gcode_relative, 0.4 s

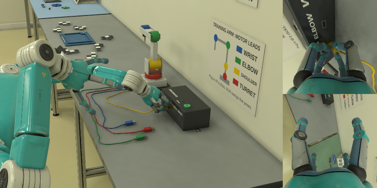R 376 -264 398, 69 44 -58, 66 -71 25, 126, tips 0 -73 123, 72 0 123, 0 72 123, -72 0 123. L 688 274 52, 70 23 -68, -36 -71 -61, 7, tips 0 16 121, 5 0 115, 0 -4 114, -18 0 122. Base. Camera 314 -1293 848, 16 89 -42, 99 -17 1

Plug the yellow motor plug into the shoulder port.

T1 G91 G1 X-0.4 Y-0.1 Z0.1
T2 G91 G1 X14.2 Y2.9 Z-0.1 A0.0 B0.0 C0.0 S0.0
T2 M100 (ring) -0.2 -0.5 -1.0
